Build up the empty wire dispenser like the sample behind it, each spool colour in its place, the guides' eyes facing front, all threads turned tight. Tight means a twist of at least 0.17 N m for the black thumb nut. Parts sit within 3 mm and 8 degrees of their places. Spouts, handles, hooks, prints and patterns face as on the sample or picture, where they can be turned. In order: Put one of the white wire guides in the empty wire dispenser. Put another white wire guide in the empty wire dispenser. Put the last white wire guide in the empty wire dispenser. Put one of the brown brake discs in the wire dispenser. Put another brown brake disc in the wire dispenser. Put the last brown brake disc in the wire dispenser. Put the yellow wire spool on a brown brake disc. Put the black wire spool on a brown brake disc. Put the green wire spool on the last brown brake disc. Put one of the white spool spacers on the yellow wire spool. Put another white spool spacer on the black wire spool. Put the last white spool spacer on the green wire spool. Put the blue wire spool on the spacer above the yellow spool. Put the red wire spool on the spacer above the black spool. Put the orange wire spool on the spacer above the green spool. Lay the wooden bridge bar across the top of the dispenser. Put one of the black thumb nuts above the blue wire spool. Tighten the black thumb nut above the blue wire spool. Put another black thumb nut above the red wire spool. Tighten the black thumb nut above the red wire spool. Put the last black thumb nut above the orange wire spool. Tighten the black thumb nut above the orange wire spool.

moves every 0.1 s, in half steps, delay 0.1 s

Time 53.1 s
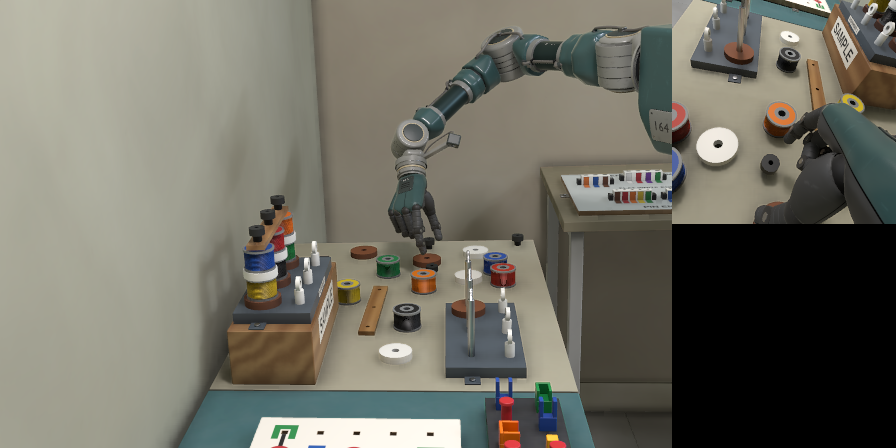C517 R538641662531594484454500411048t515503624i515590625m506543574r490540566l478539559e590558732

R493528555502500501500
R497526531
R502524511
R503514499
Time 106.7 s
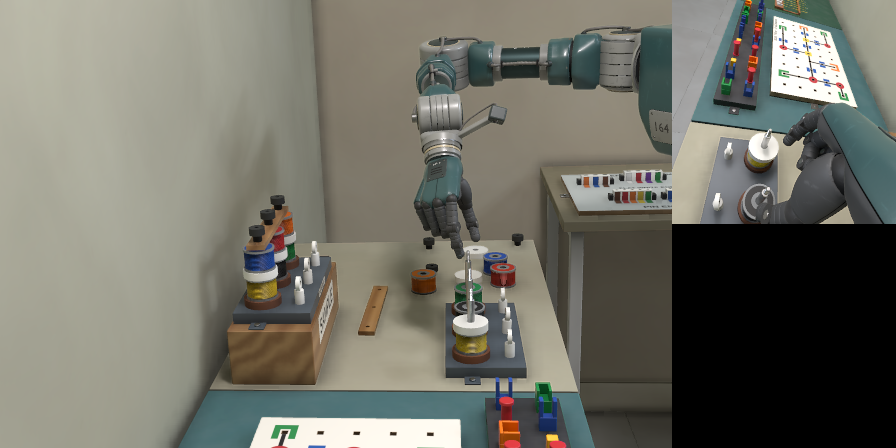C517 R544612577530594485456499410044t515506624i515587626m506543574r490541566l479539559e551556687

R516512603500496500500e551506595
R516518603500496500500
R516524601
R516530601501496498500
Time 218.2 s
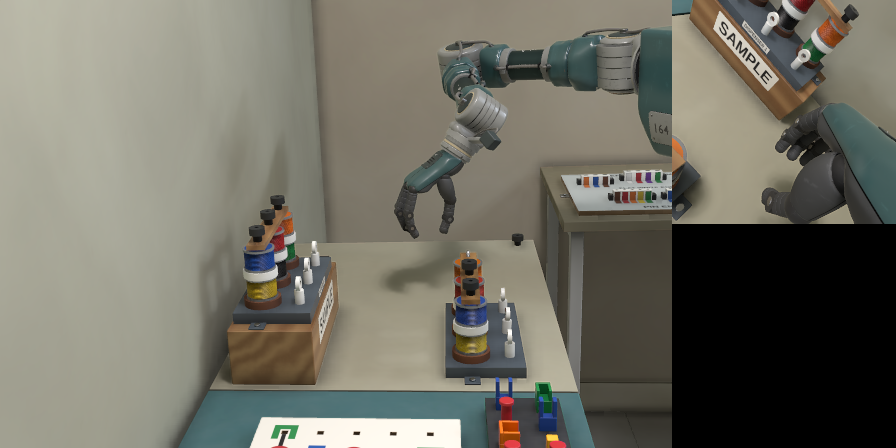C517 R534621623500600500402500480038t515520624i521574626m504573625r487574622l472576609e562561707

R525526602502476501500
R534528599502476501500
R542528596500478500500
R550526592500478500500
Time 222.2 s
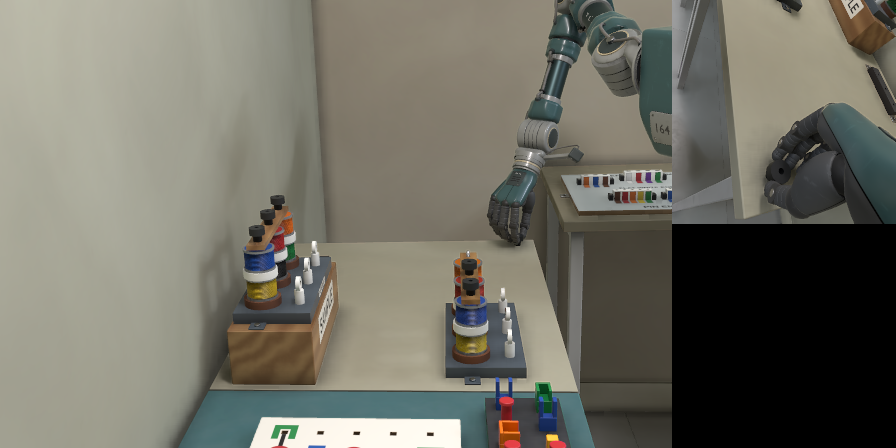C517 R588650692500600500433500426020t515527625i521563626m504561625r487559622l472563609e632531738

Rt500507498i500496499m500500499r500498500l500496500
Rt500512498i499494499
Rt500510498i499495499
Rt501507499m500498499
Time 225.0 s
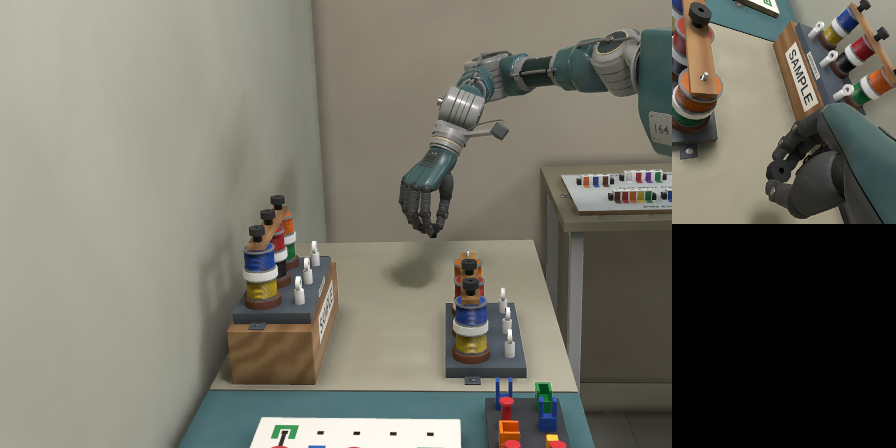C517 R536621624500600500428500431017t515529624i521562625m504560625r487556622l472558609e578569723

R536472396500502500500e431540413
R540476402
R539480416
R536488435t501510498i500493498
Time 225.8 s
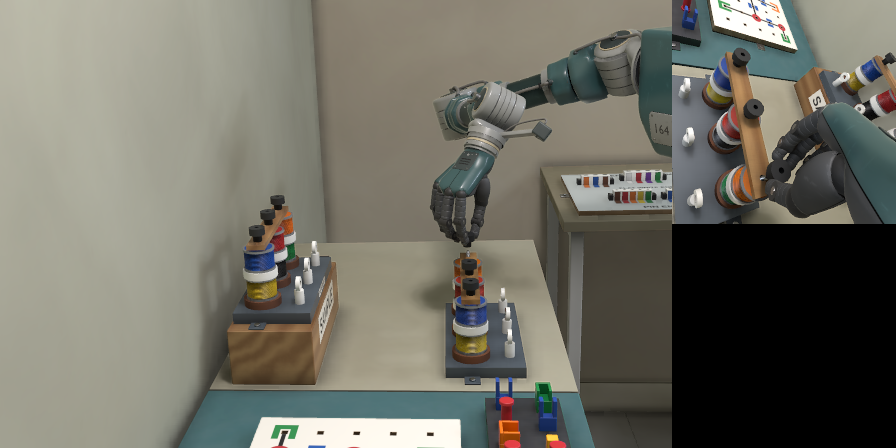C517 R547617596500600500427500432017t515529625i522562625m504560625r487556622l472558609e559583694

hold
hold
R500504500496500499500
R499508502493500497500
R501510503
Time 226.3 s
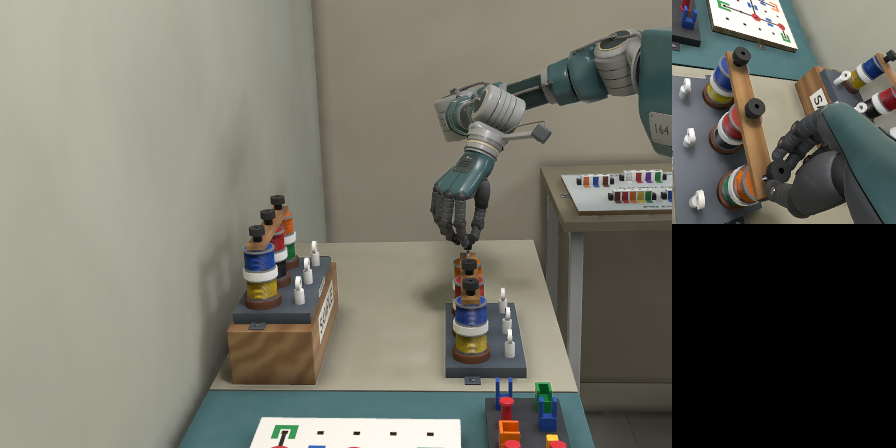C517 R547618596501600498426499432017t515529625i522562625m504560625r487556622l472558609e559584695

R503508499498500499500
R503510497
R503512499
hold
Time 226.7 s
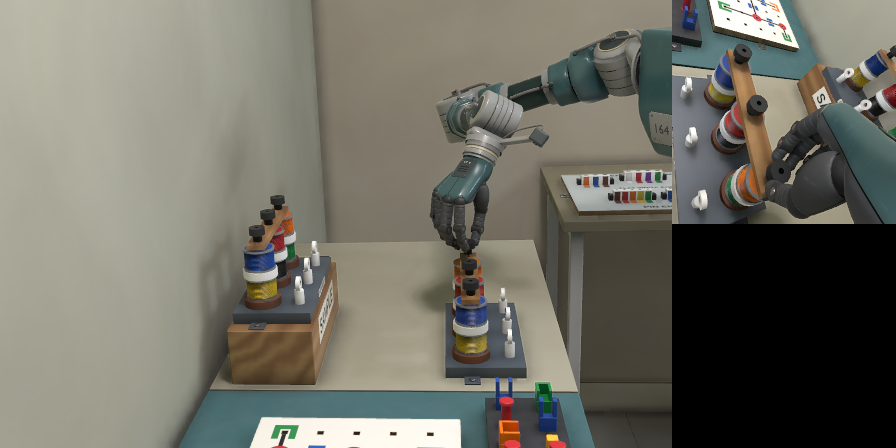C517 R547620596502600497426499432017t514528625i522561625m504560625r487556622l472558609e560585696

Rt501511497i499494498m500499500
Rt502513497i499493498
Rt502514497m500498500
R503500499
hold
Rm501498499
hold
Rt501511497i499493498
Rt501505499i500497499m500499500
Rt500499500i500501500m499500500
Rt500499500m499501500r500501500l500501500
Rt500499500i500502500m500502500r500503500l500503500
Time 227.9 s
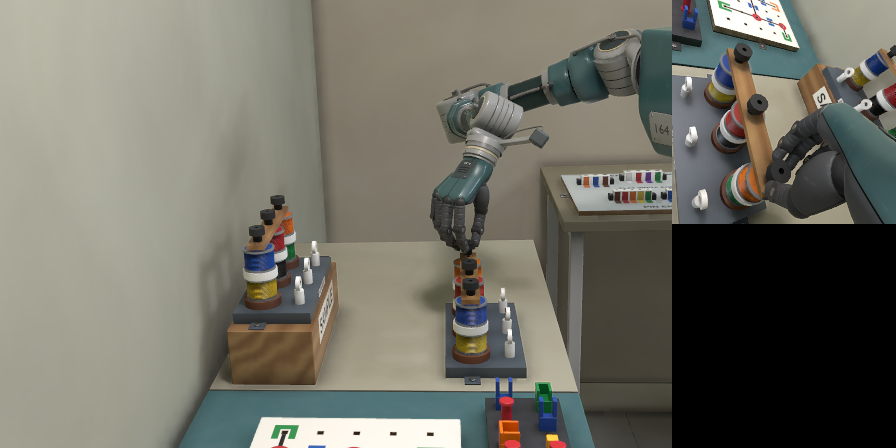C517 R547620596502600497426499432019t515527625i521562625m504560625r487556622l472558609e561585696

R503500499t500498500i500503500m500503500r500504500l500504500
Rt500496500i500505500m500506500r500506500l500506500
Rt501492499i500508500m500511500r500514500l501510500
Rt501495500i500507500m500509500l501510500
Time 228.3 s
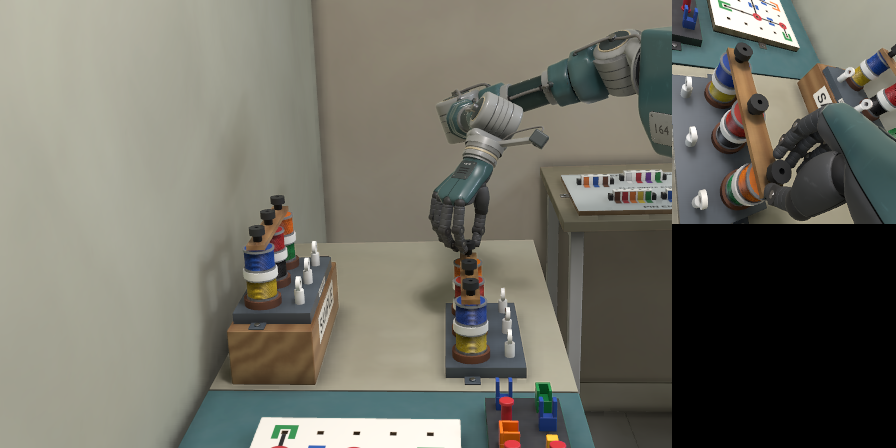C517 R547620596502600497426499432026t514524625i521566625m504565625r487561622l472563609e561585696

Rt500498500l500510500
Rt500501500r500504500
hold
Rl500501500
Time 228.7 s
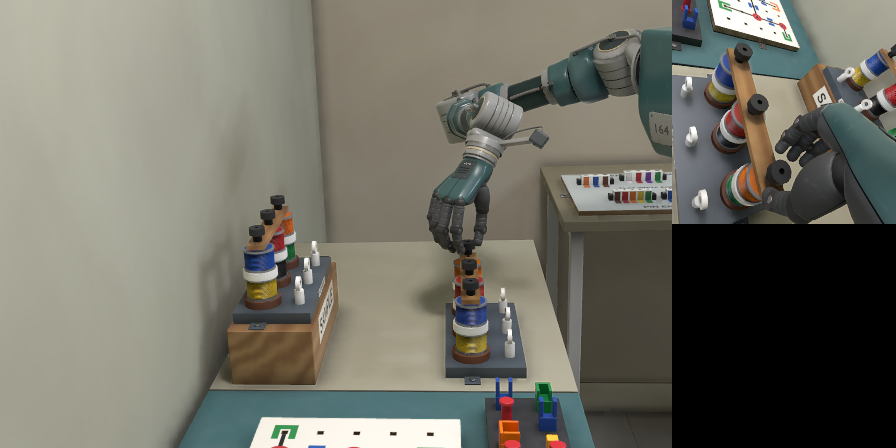C517 R547620596502600497426499432036t515521625i521572625m504572625r487573622l472574609e561585696

R516500487504500501500
R534502473507500505500
R548502469
R550500481504500501500
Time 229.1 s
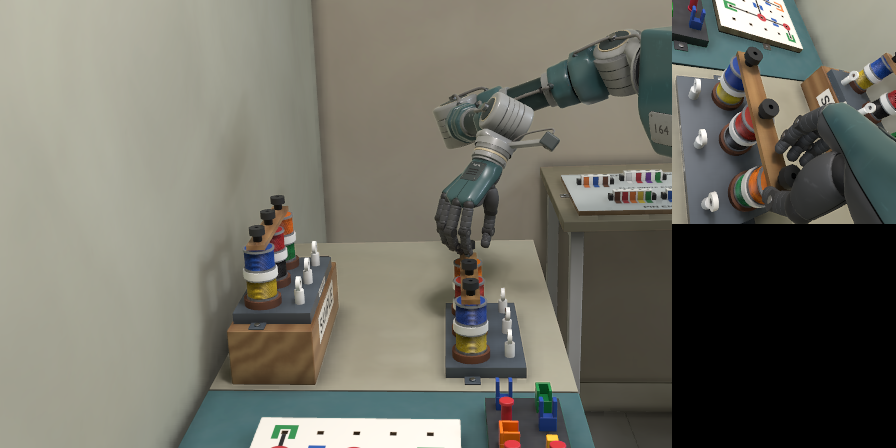C517 R551620593500600499427499432036t515521624i521572625m504572625r487573622l472575609e559586692

R520500510
R478500539
R454500557
R446500561500502500500r500496499
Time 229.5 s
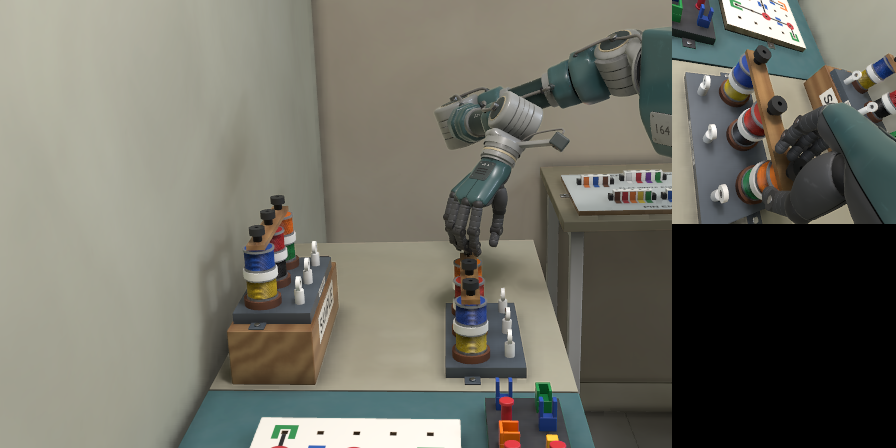C517 R552620596500600500427500432037t515521624i521572625m504575626r488575622l472575609e559587692

R449500525m500495499
R458500481m500498500
R493500446i499498500e475510449
R534500436
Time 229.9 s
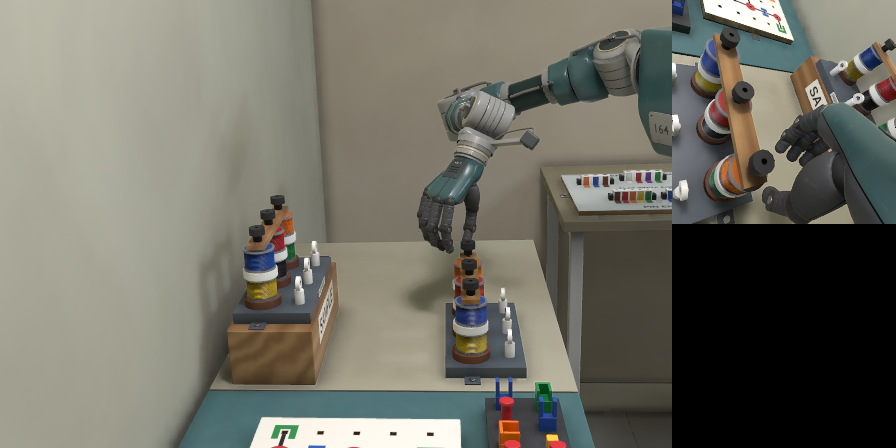C517 R543621598500600500426500433036t515521624i521573625m504572625r488573621l472575609e561584698

R567498455
R583498481t505506500m500501500
R545500517t502503500
R489500545t501501500
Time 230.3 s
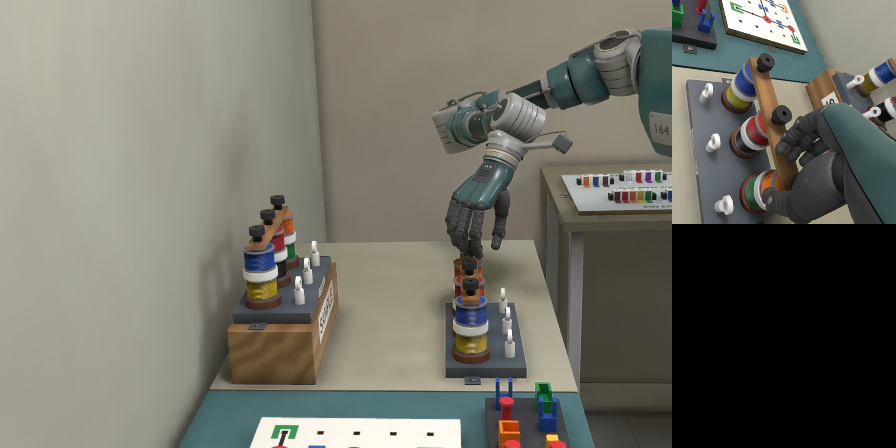C517 R556620591500600500426500432035t515521624i521572626m504572625r488573621l472575609e558588688

R453500559i500501500
R444500560
R451500526m500495499
R458500481t500499500i499495499
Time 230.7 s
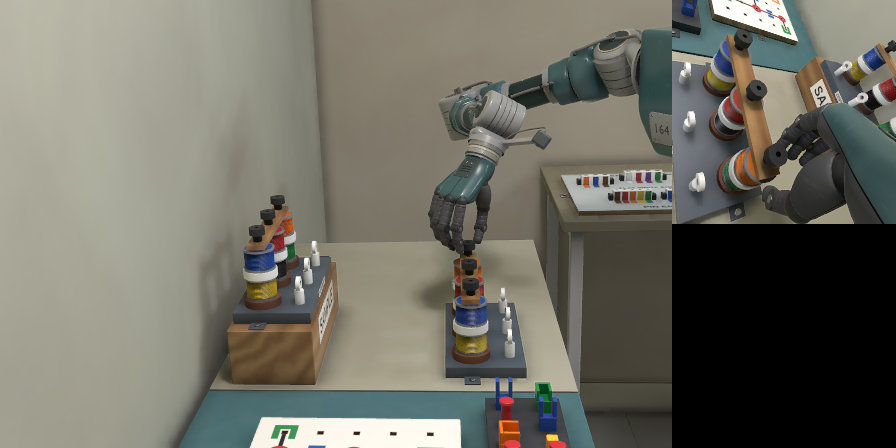C517 R546621602500600500426500433037t515522624i521575626m504573626r488573621l472575609e562584699

R491500445i500498500m500499500e475510449
R534500436
R569498456
R583498481t505506500
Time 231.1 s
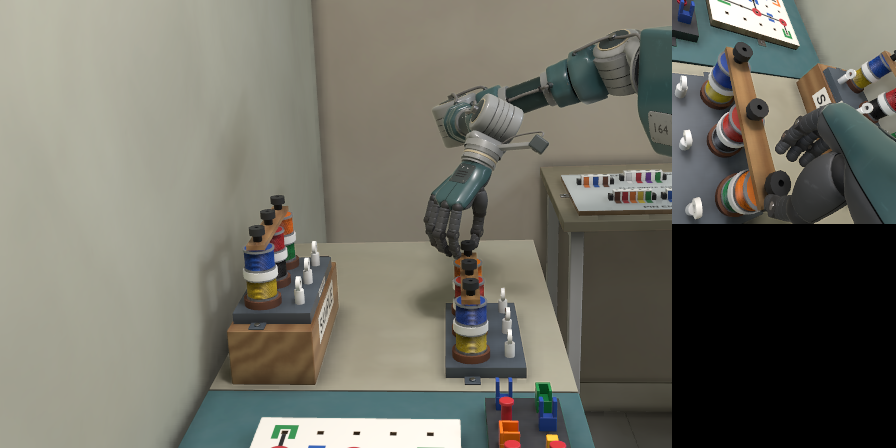C517 R547621592500600500426500433040t512517625i521572626m504572625r488573621l472575609e558586691

R545500517
R489500545t500501500
R453500559
R444500562
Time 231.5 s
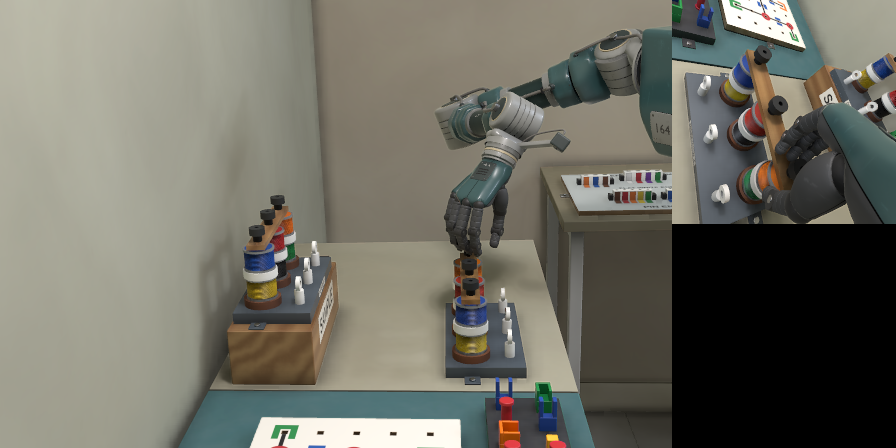C517 R553620596499600500427500432037t515522625i521572626m504575626r488575622l472575609e559587692

R450500528
R459500480
R492500443e474512447
R534500436
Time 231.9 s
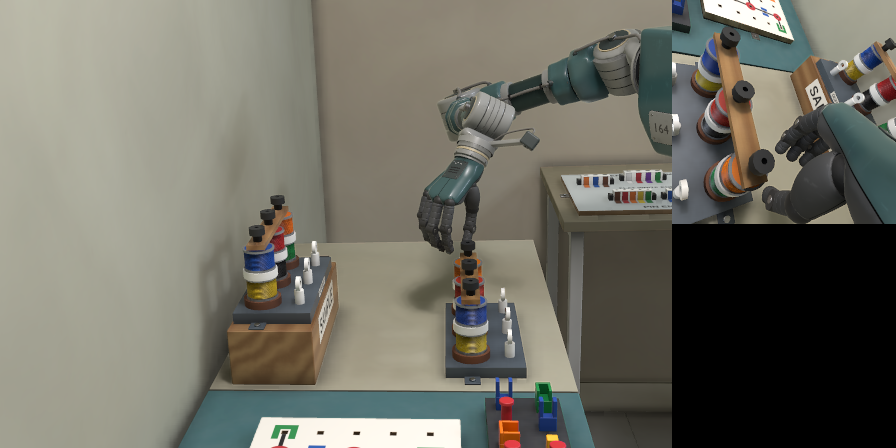C517 R543621598500600500426500433035t515521624i521572626m504572625r488573621l472575609e562584698

R568498458
R584498481t506506500
R545498517
R488500542t501501500
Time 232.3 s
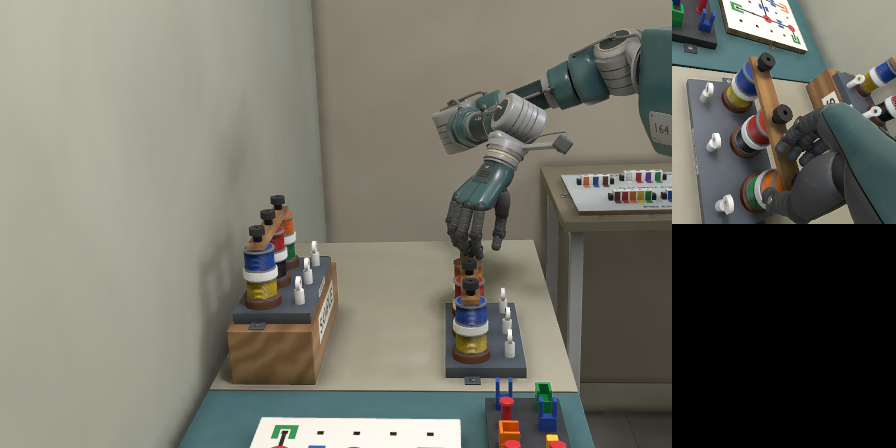C517 R556621591500600500426500432036t515521625i521572626m504572625r488573621l472575609e558588688

R451500558
R444500562
R450500528
R458500481i499496499
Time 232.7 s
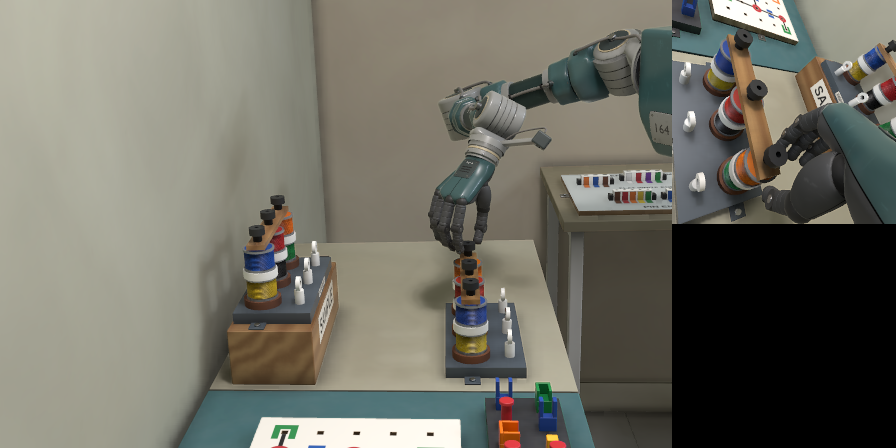C517 R547621602500600500426500432037t515522625i521575626m504573626r488573621l472575609e562584699

R491500445e473508449
R531500437e474514440
R536496473500488500500
R521494512498472499500
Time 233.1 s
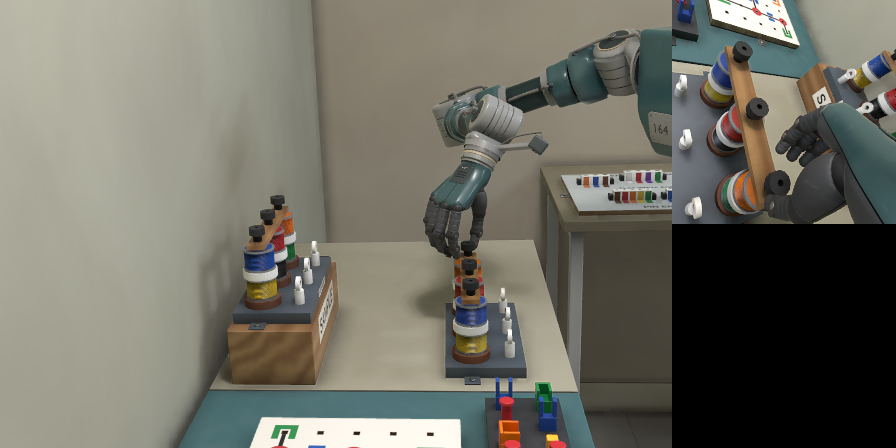C517 R547621592500600500427500432040t512517625i521572625m504572625r488573621l472575609e558585692

R504496529499476502500
hold
hold
hold
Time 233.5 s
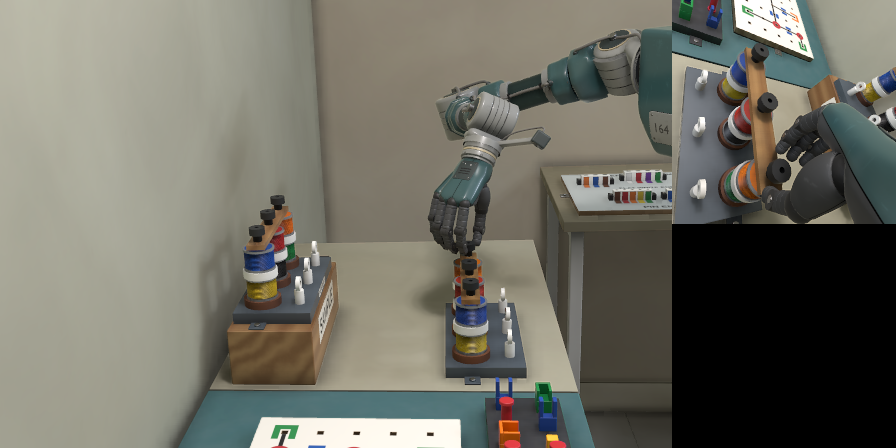C517 R548620596499600500436500423035t515521625i521572625m504572625r488573621l472575609e561583697

hold
hold
R503498503
R504498501
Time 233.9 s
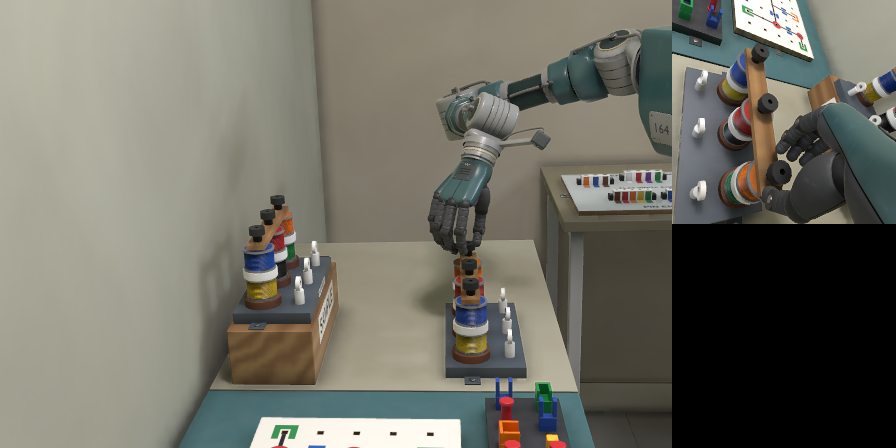C517 R548620596499600500436500423035t515521625i521572625m504572625r488573621l472575609e560583697

hold
hold
hold
R523502490500486500500
R545502483500474500500
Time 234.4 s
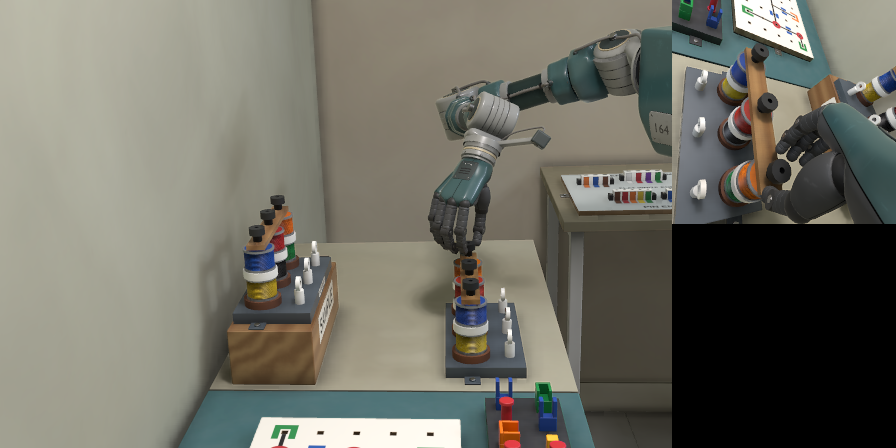C517 R548620596499600500437500422035t515521625i521572625m504572625r488573621l472575609e561583697

R554502487500478500500
R548500497
R507500516
R462500532
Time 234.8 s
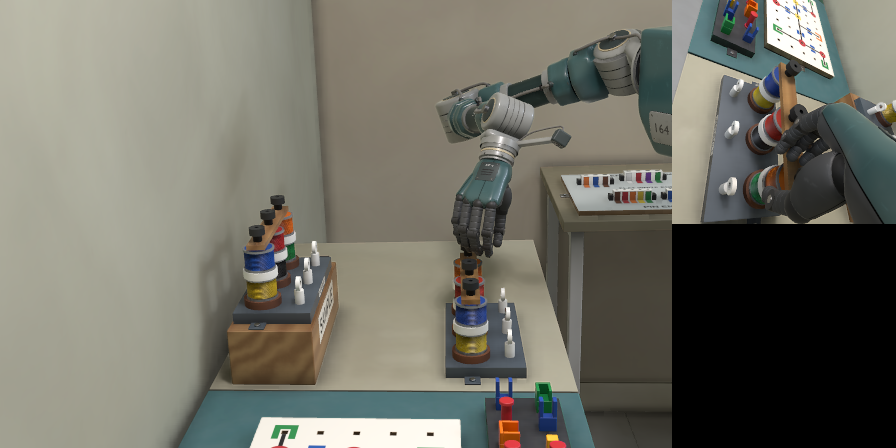C517 R557621594499600500447500415035t515521625i521572625m504572625r488574622l472575609e561584696

R436500544
R433500540r499495499
R447500505r499499500
R469498464
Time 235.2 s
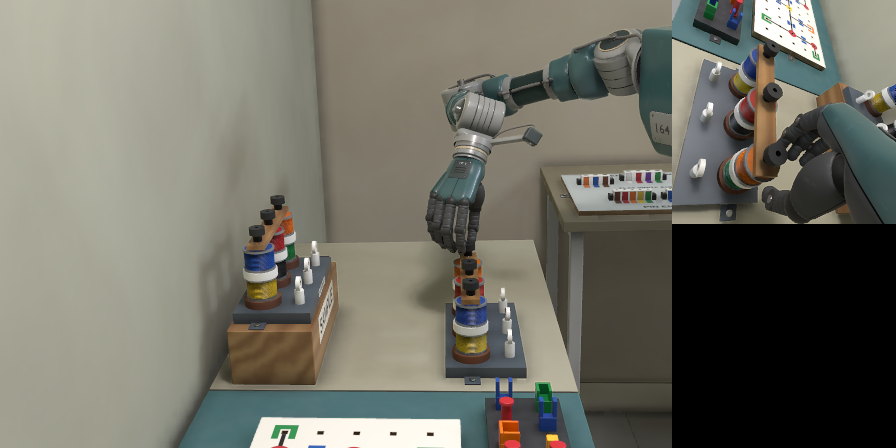C517 R545621601500600500447500415037t515521625i521575626m504573626r488572621l472575609e564581704

R515498444
R556500451
R580498482t501501500e495510485
R578498509t504504500e505500508
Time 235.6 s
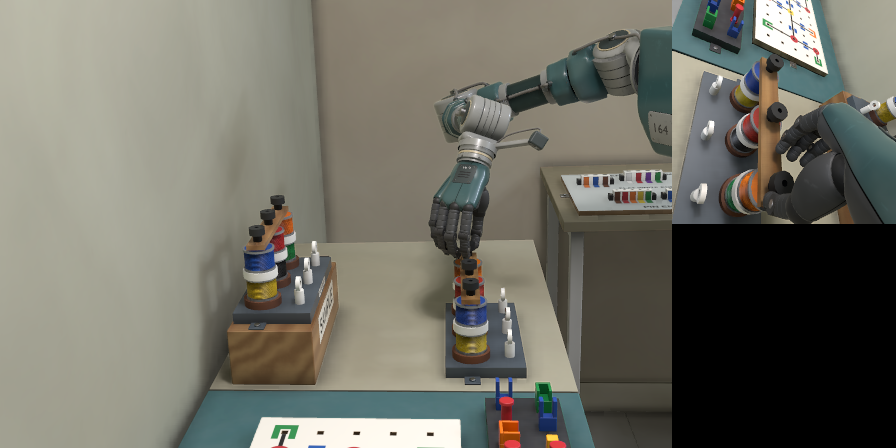C517 R550621592500600500447500415038t514519625i521572625m504572625r487573622l472575609e560584695

R526500532t501501500
R470502540
R436502544r500498500
R431502540r500495499
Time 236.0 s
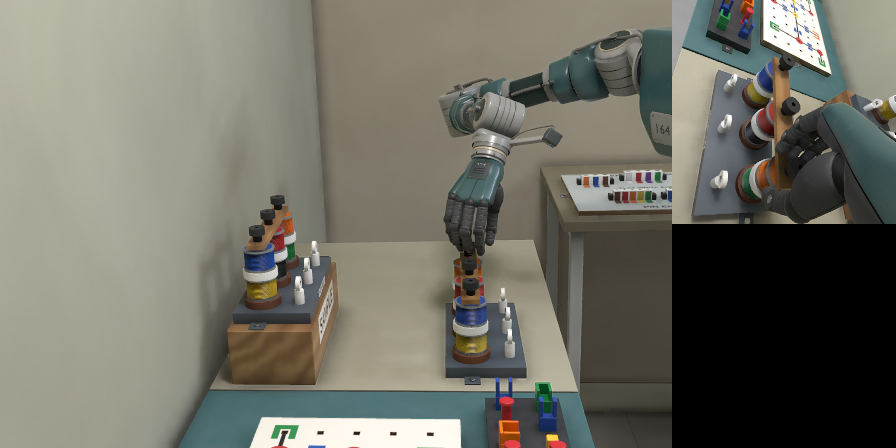C517 R552621597500600500448499415038t515521625i521572625m505576626r487575622l472575609e562582700

R447500505
R471500465
R515498444
R556498451
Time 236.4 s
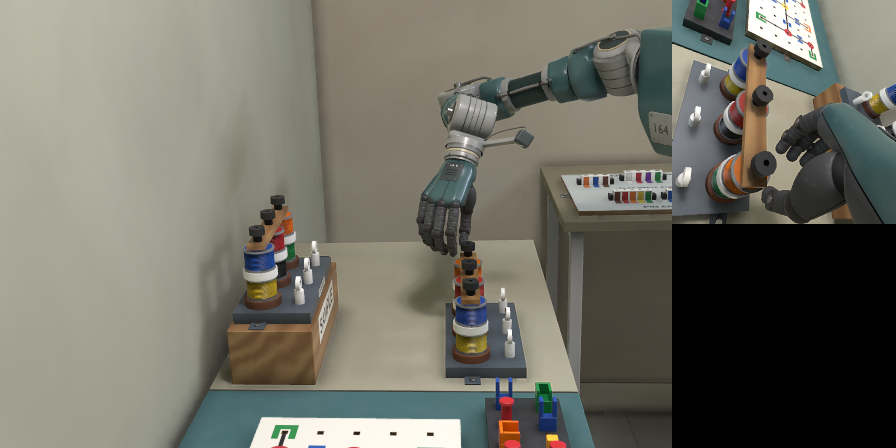C517 R543621597500600500447500415036t515521625i521572625m504572625r487572621l472575609e562581701

R580498482
R578500509t503504499
R524500531
R468500539
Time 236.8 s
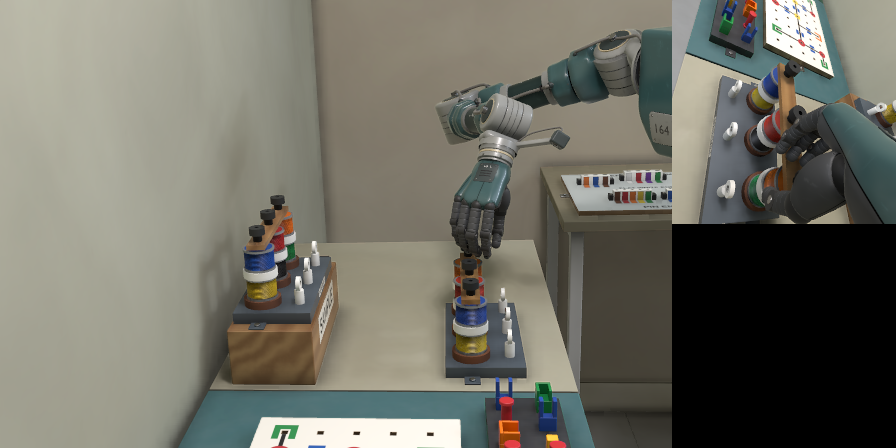C517 R557621594499600500447500415036t515521624i521572625m504572625r487573621l472575609e560585696

R433500545r500498500e520466548
R430500541r500495500
R447500505
R471500465
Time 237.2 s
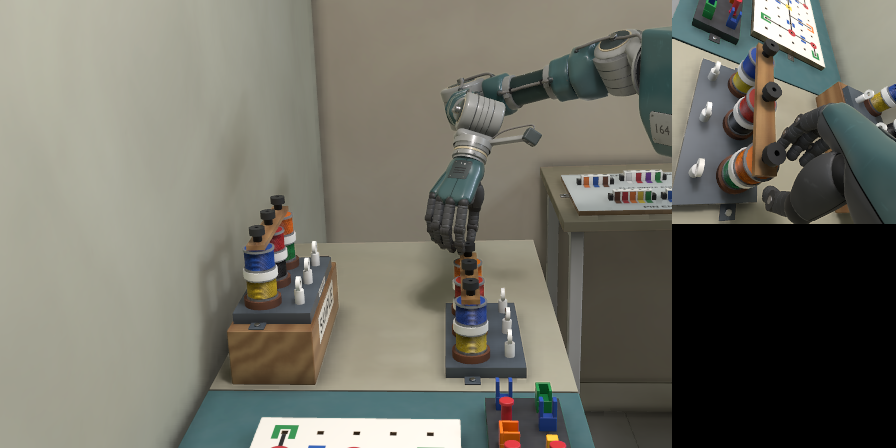C517 R545621602500600500447500415037t515522624i521575625m504573626r488573622l472575609e564580704

R516500442
R556498451r500501500
R580498482
R578498509t504504500
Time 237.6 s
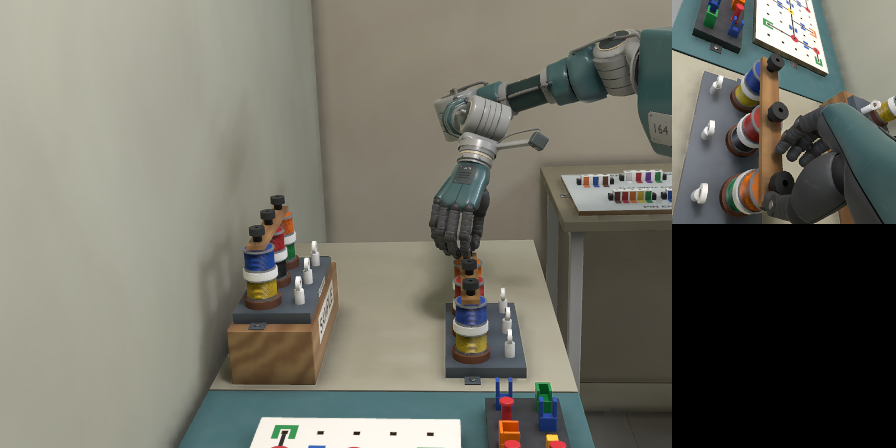C517 R550621592500600500447500415038t514519624i521572625m504572625r488573622l472575609e560584696

R526500532t501501501
R468500539
R434500543r499497499
R431502540r499494499
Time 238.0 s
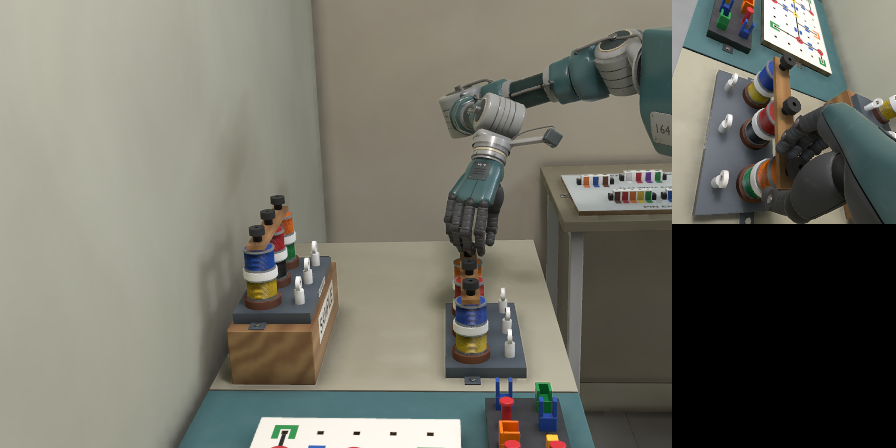C517 R552621597500600500448499415038t515521625i521572625m505576626r488576622l472575609e562583700

R446500507e497486503
R468500466
R514498443r500501500
R549498450500498500500
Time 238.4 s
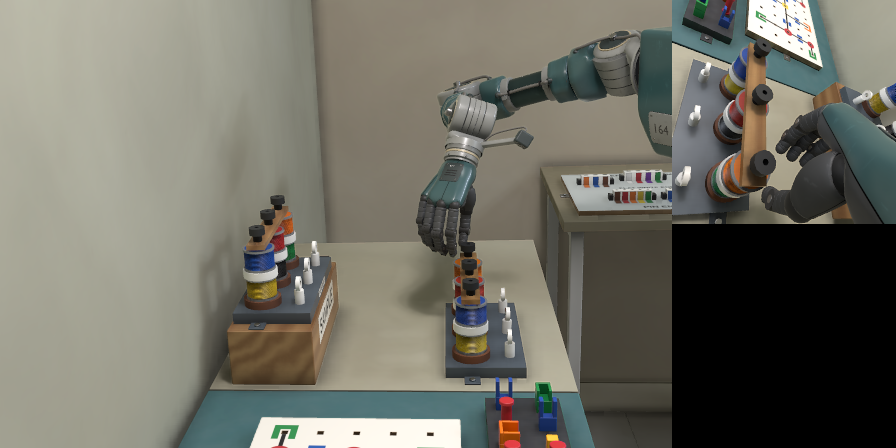C517 R543621597500600500447500415036t515521625i521572625m504572625r487572621l472575609e562581701

R540496490500484500500
R511496521500466500500t504505499
R494498528500442500500e512462541
R495500513500420500500
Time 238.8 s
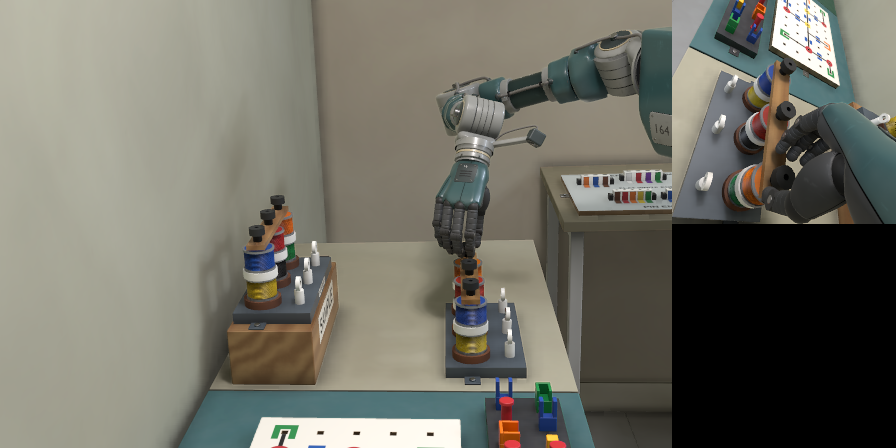C517 R549621596500600501463501407035t515521625i521572625m504572625r487573621l472575609e561581699

R498498499500410500500
R501498496500408500500t500499500
R503498497499418502500
R504498500497452501500
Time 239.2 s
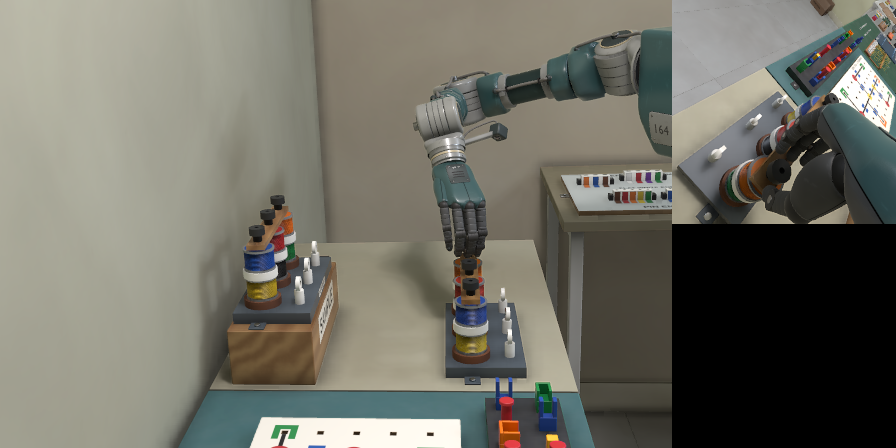C517 R548621596500600500526500403035t515522624i521572625m504572625r487573621l472575609e559578698

R504498500498484499500
hold
hold
R500500500502506501500t500503500i500497500m500496500r500496500l500496500
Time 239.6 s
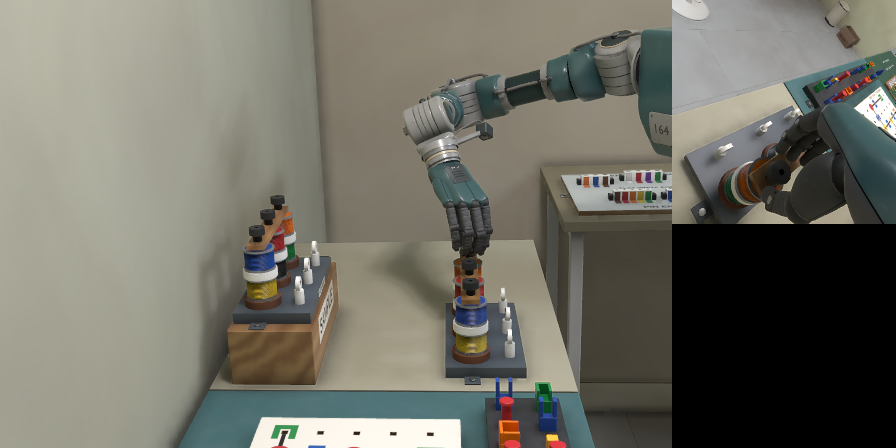C517 R548621596500600499539499408036t515521624i521572625m504572625r487573621l472575609e558579695

R499500502502510501500t500504500i500496500m500495500r500495500l500495500
Ri500496500m500495500l500495500
Rt500504500i500496500m500495500r500495500l500495500
R503498499500502500500i500496500m500495500r500495500l500495500
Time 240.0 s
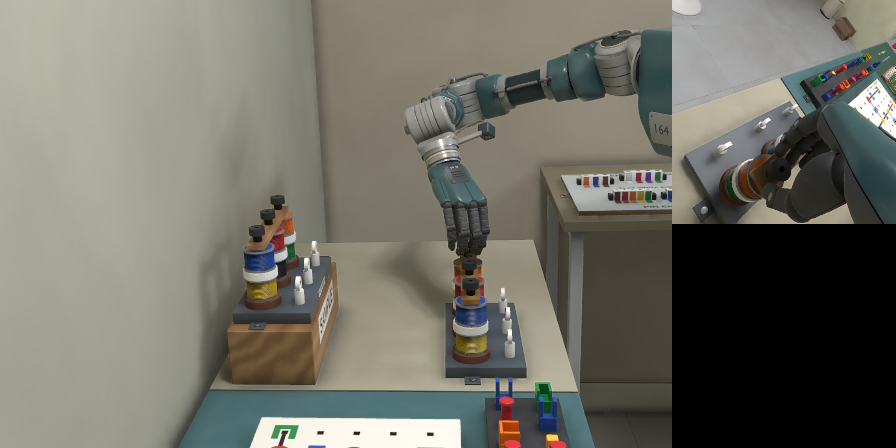C517 R547621597500600500535500406028t515525624i521568625m504567625r487569621l472570609e558578696

Rt500503500i500496500m500494500r500495500l500495500
Rt499504500i500495500m500494500r500495500l500494500
Ri501500500m500499499r500495500l500494500
Rt500504500i500501500m500500499r500495500l500494500
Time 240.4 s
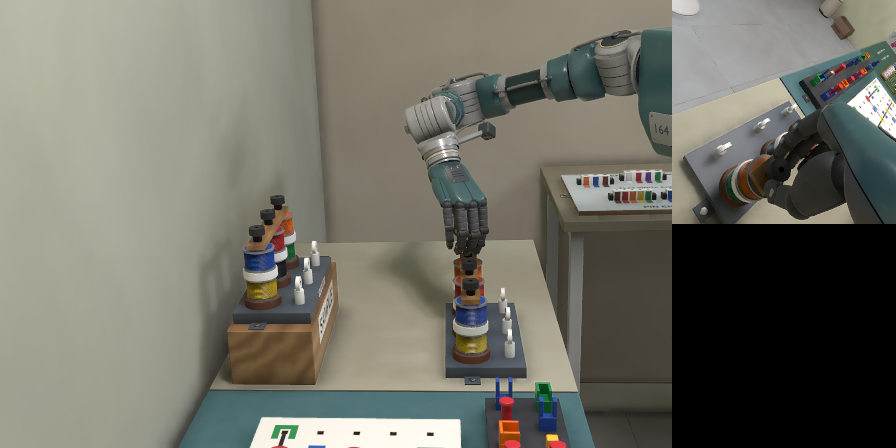C517 R548621597500600500534500406019t515528624i521564626m504562626r487562621l472563609e558578696

Rt501505499i500496499m500496499r500495500
Rt501514496i499490498m500493498
Rt502523491i499485495m501490496
R503500497500510500500t502524491i499485495m501490496
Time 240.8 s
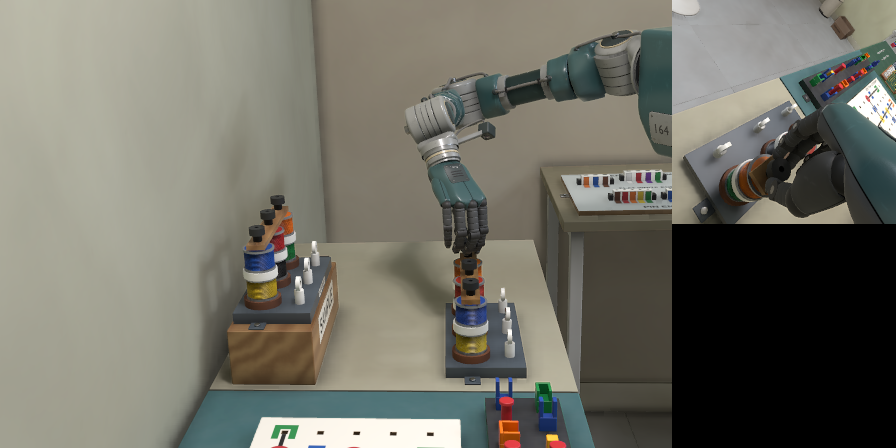C517 R547621597500600500534500406016t515531624i521563626m503561626r487557622l472558609e558578696

R503500497500522500500t501518494i500489496m501491497r500498500l500499500
R503498499499542502500t501517495i500490497m500492498
R501498498500558500500r500499500
R501500498500566500500
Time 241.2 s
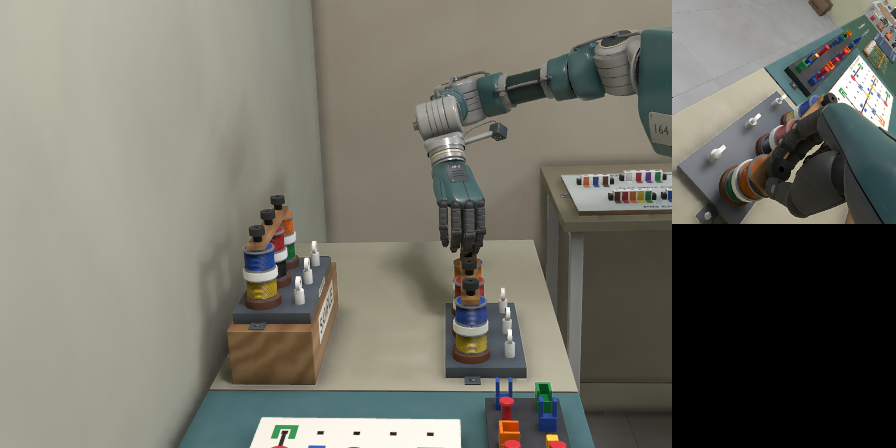C517 R548621597500600500512500401015t515531624i522563625m504561626r487555622l472557609e559578698

R501500498500568500500
R501500498500568500500t502518494
R501500498500568500500
R501500498500568500500
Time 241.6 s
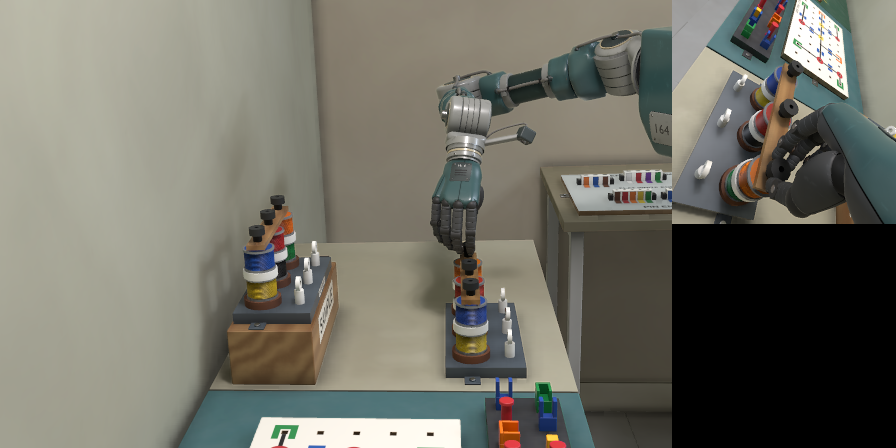C517 R547621597500600500464500407015t515531624i522563625m503560626r487555622l472557609e561578701

R501500498500568500500
R501500498500570500500t502520493i498488497m501493497e486518469
R501498498500568500500t503523492i498487496m501492497
R500498500500556500500t504525490i498486495m501491496
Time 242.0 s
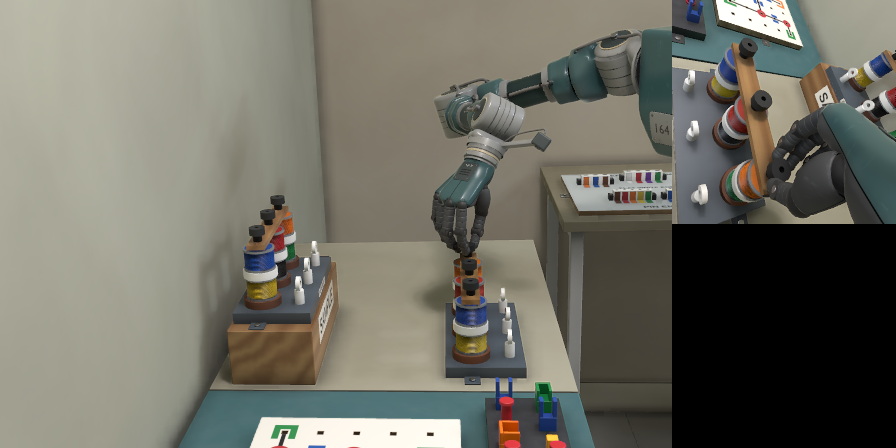C517 R548621596501600500424500435015t514531624i522562626m504560626r487555622l472557609e559582696

R502500501500546500500
R502500501502540501500t507526490
R502500501502538501500t508526490
R501498503502538501500
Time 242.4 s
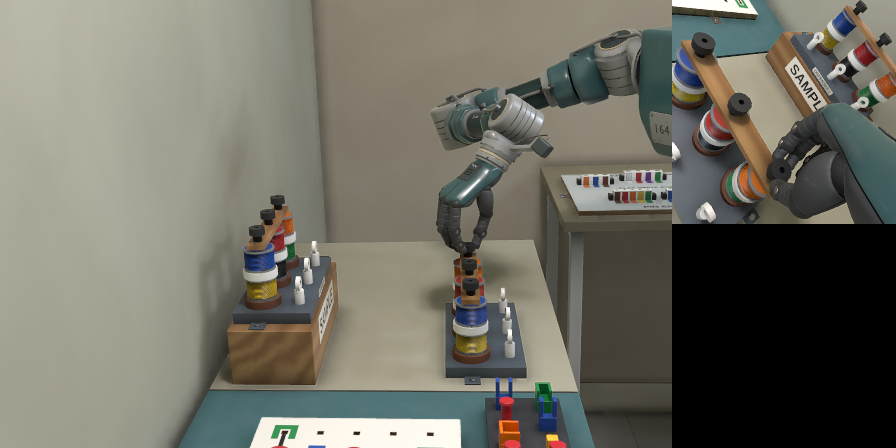C517 R547621596500600500407500464015t511531624i521562625m504560626r487555622l472557609e557586687

R501498503500536500500
R502500501500528500500t510525490e493504474
R502500501503520499500
R502498501503514499500t512525490
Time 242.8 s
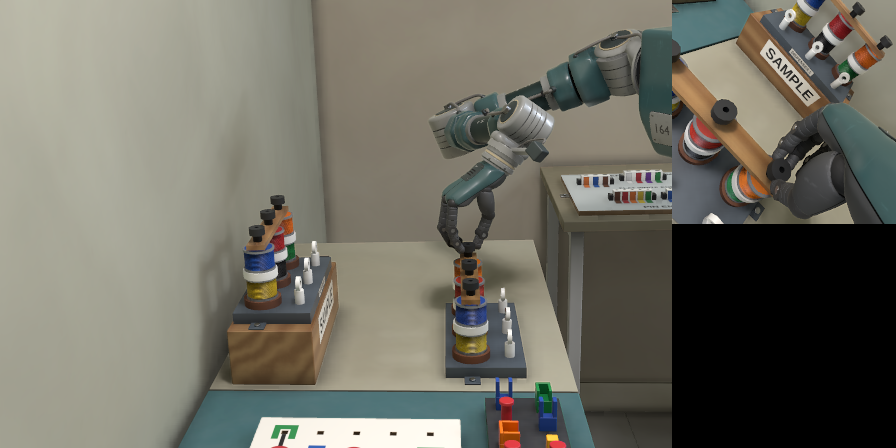C517 R547621596500600499401500486014t510531623i521562625m504561626r487555622l472557609e555589680

R504498501500514500500
R503498503500514500500
R502498501500512500500
R502498501501512498500
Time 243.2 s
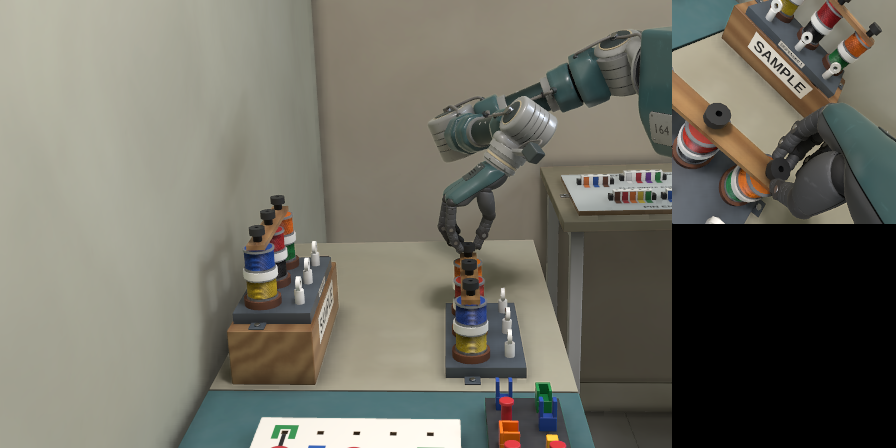C517 R547621597500600499400500496014t512532623i521562625m504560626r487555622l472557609e555589677

R502498501501514498500t512525490e496498488
R502500501502514501500e492490486
R502498501502514501500
R502498501500514500500t513526490i499486495e494490489
